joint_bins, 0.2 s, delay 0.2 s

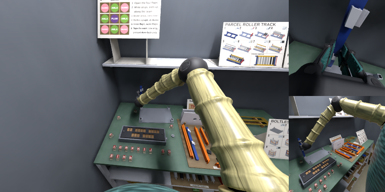R joints 112 -4 34 86 -149 -49 -45, 959 125 200, 90 7 -42, 8 -100 0, 20. Torso joints 791. Base. Camera 138 9 806, 81 8 -58, 10 -100 0

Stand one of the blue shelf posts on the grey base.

127 128 127 127 127 128 129 18 128 128 128 128
